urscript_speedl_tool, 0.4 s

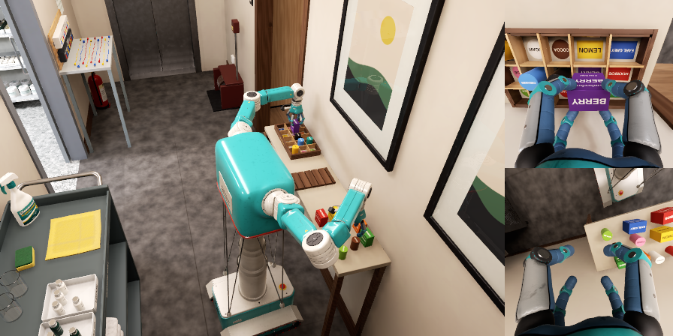R 379 1147 981, 1 100 0, 72 0 70, 59, tips 0 -36 123, 36 0 123, 0 36 123, -36 0 123. L 258 1297 1975, 0 100 -1, -87 1 50, 52, tips 0 33 123, 32 0 123, 0 -32 123, -32 0 123. Base. Camera 2276, 0 65 76, 100 1 0

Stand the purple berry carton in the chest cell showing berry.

speedl(in_tool([0.000, 0.000, 0.000, 0.00, 0.00, 0.00]), a=5) # right
rq_move(134) # right
set_thumb([0.000, 0.000, 0.000]) # right
set_index([0.000, 0.000, 0.000]) # right
set_middle([0.000, 0.000, 0.000]) # right
set_ring([0.000, 0.000, 0.000]) # right
speedl(in_tool([0.000, 0.000, 0.003, 0.01, -0.01, 0.00]), a=5) # left
rq_move(181) # left
set_thumb([0.000, -0.003, -0.002]) # left
set_index([0.000, 0.000, 0.000]) # left
set_middle([0.000, 0.000, 0.000]) # left
set_ring([0.000, 0.000, 0.000]) # left
set_base([0.000, 0.000, 0.000])
